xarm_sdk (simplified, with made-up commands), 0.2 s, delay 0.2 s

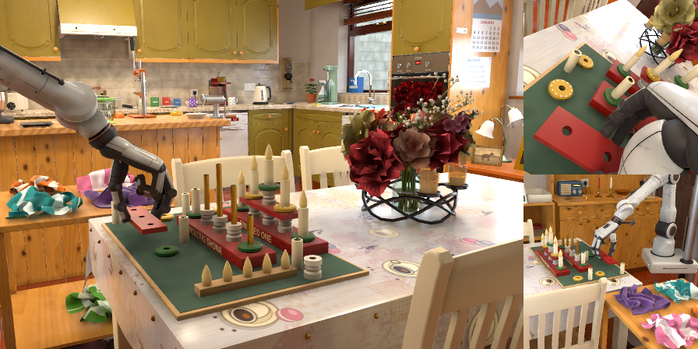R 507 299 841, 0 0 -100, 92 39 0, 51, tips 21 30 176, 34 101 178, 9 102 178, -14 58 83, -30 58 75. Camera 695 -863 1136, 8 98 -18, 100 -9 -1
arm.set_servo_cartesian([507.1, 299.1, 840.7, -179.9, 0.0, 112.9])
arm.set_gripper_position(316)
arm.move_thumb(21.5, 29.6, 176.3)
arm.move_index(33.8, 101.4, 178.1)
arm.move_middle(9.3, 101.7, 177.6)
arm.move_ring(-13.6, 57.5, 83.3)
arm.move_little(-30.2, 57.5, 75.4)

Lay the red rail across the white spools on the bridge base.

arm.set_servo_cartesian([555.2, 257.5, 908.2, -179.7, 0.0, 112.9])
arm.set_gripper_position(224)
arm.move_thumb(22.5, 47.1, 173.2)
arm.move_index(32.8, 92.7, 176.3)
arm.move_middle(9.1, 93.2, 175.4)
arm.move_ring(-14.2, 60.1, 79.4)
arm.move_little(-30.4, 59.2, 71.9)
